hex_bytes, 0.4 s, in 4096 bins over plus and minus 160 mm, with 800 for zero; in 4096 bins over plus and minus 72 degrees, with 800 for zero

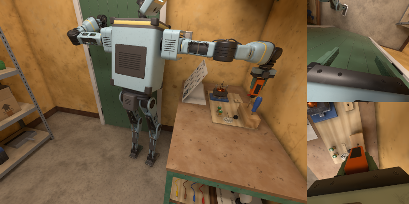R 655 372 806, 0 100 1, 97 0 -24, 42. L -463 234 1483, 0 100 1, -98 0 19, 110. Base. Camera 602, 1 52 85, 100 -1 0

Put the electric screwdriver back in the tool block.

7FF7F68BB800800800B5B800800800800800800000800800800
